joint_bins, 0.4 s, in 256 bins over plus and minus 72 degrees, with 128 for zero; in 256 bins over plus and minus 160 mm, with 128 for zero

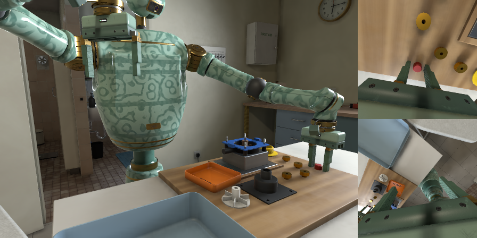R joints 116 45 -92 112 -112 119 -113, 413 -190 337, 0 0 -100, -64 -77 0, 110. L joints 56 41 -47 57 92 -104 -50, 543 425 30, -1 -1 -100, -100 -3 1, 35. Torso joints 378. Base. Camera 946 -285 309, -88 44 -17, 45 89 -2

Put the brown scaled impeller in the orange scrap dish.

128 128 128 128 128 128 128 255 130 135 128 145 140 113 144 81 128 128 128 128
